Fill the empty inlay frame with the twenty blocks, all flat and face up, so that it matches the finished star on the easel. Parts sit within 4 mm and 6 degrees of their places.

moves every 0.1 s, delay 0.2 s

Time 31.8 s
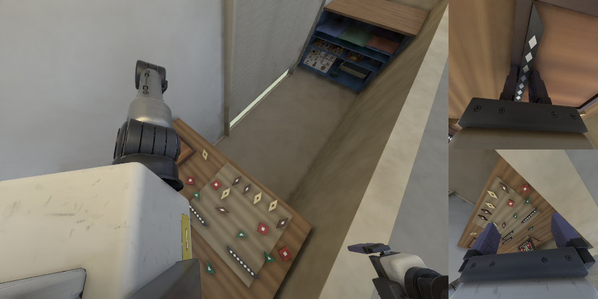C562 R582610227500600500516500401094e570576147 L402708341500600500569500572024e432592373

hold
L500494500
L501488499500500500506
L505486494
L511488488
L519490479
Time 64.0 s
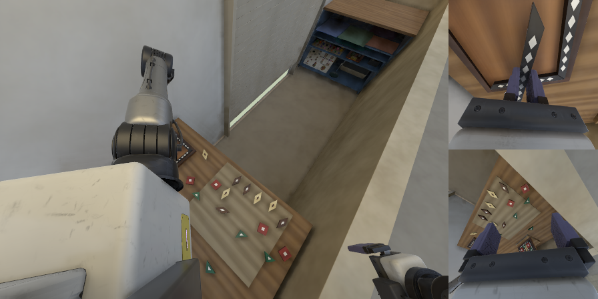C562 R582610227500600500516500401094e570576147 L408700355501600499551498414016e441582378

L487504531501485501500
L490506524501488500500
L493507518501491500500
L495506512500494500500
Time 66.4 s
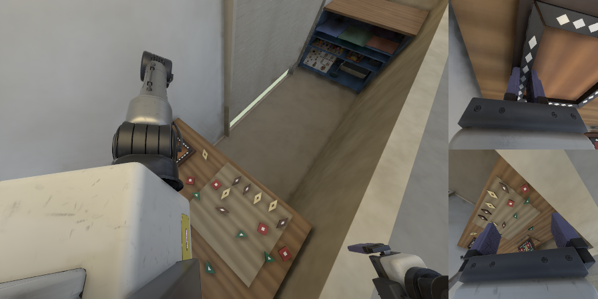C562 R582610227500600500516500401094e570576147 L401706372500600500573500432016e439587376

L500504500
L500503501
L500502501
hold
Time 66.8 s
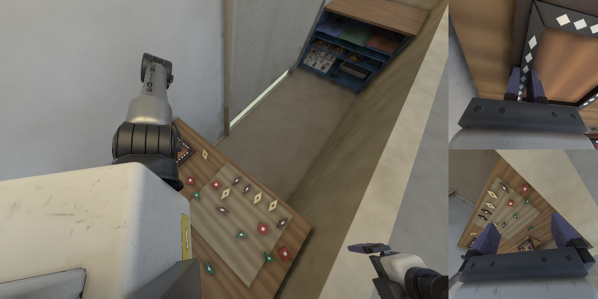C562 R582610227500600500516500401094e570576147 L401708372500600500573500432016e438589376

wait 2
L499500501500500501515
L499500501500500501508
L500500500500500500500
L500500500
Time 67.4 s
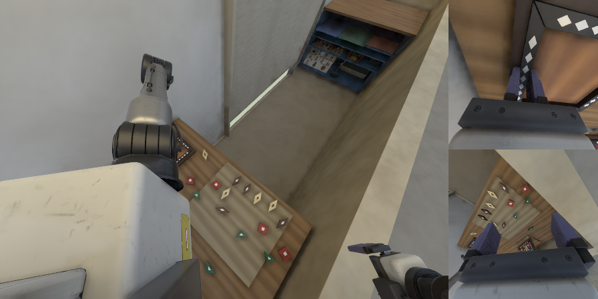C562 R582610227500600500516500401094e570576147 L401708372500600500573500431020e438589376

hold
hold
hold
hold
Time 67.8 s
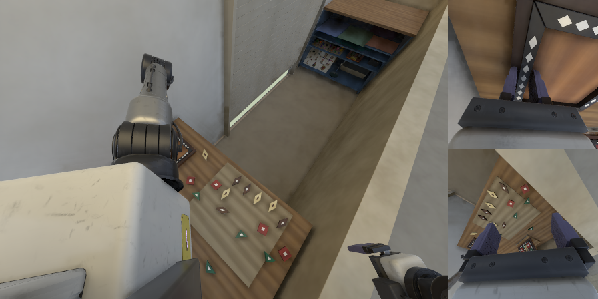C562 R582610227500600500516500401094e570576147 L401708372500600500573500431024e438589376

hold
L500493500
L501487499500500500533
L506486496
L513488490
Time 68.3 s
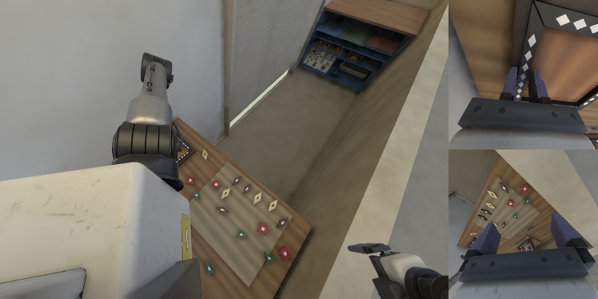C562 R582610227500600500516500401094e570576147 L401705372500600500573500431024e439586377

L522490482
L530492476
L537495471500501500500
L541498468
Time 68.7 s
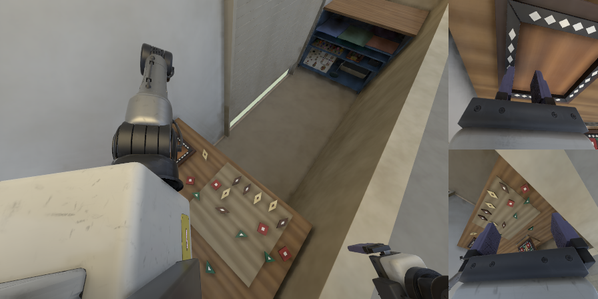C562 R582610227500600500516500401094e570576147 L412700363500600500573500431046e442580378

L543500466
L542501466499501500500
L542501466
L543500466500501500500
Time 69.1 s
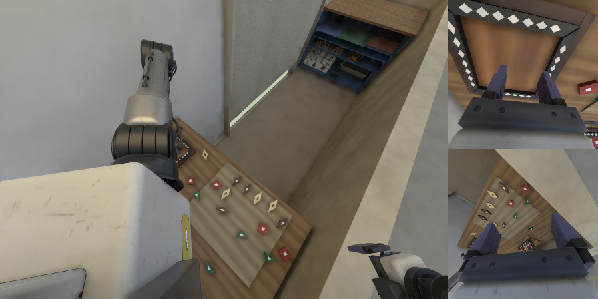C562 R582610227500600500516500401094e570576147 L430700349500600500572500430057e443579379

L543500466
L543500466500501500500
L543500466
L542500466e510524497
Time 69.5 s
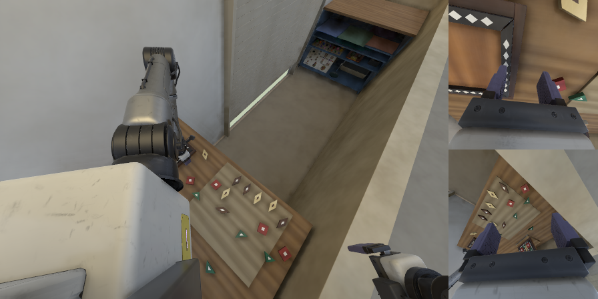C562 R582610227500600500516500401094e570576147 L449700334500600500571500429057e445584378

L542501466500501499500
L544501466
L543500466500501500500
L542500467
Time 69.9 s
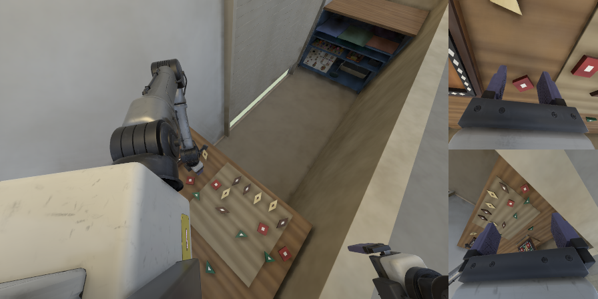C562 R582609227500600500516500401094e570576147 L468700319500600500570500429057e450596376

L538502470
L533504474
L526505479500501500500
L520505484
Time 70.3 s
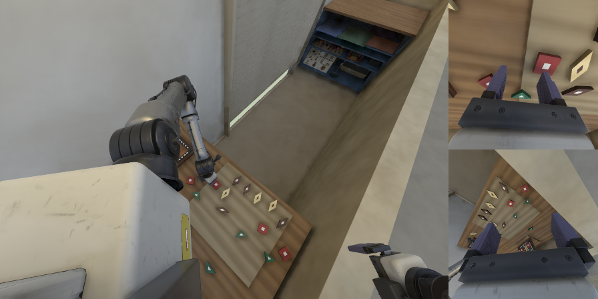C562 R582609227500600500516500401094e570576147 L482701308500600500570500428057e457610371

L513505490
L508504494
hold
hold
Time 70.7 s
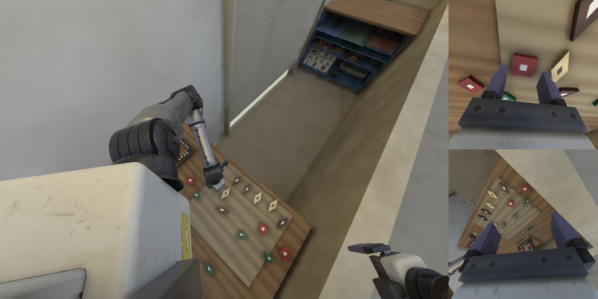C562 R582609227500600500516500401094e570576147 L488703303500600500569500428057e461616368

hold
L500500500
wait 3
L500507503
L500513506
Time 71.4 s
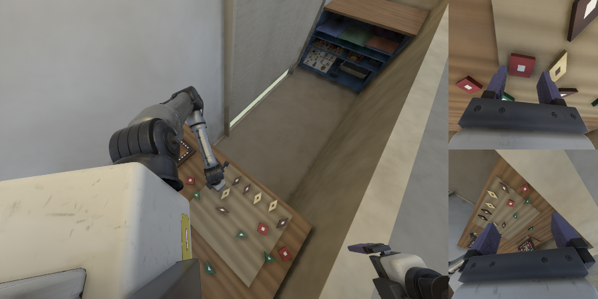C562 R582609227500600500516500401094e570576147 L488703303500600500569500428057e461616368

L500513504
L500509501
L500506500
L499504501
